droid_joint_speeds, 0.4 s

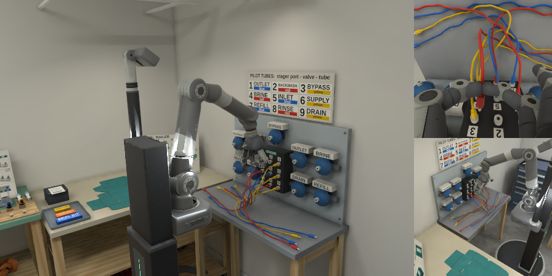R joints -4 7 4 113 -26 61 -88, 550 32 257, 17 -10 -98, 9 99 -9, 0, tips 0 -12 157, 30 95 176, 0 7 159, -30 95 176. Torso joints 722. Base. Camera -611 -1155 810, 56 80 -23, 81 -58 -4

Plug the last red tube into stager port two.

[-0.14, 0.30, 0.07, -0.25, -0.23, 0.01, 0.13, 1.00, 0.000, 0.000, 0.000, 0.000, 0.000, 0.000, 0.000, 0.000, 0.000, 0.000, 0.000, 0.000, 0.000, 0.000, 0.000, 0.000]
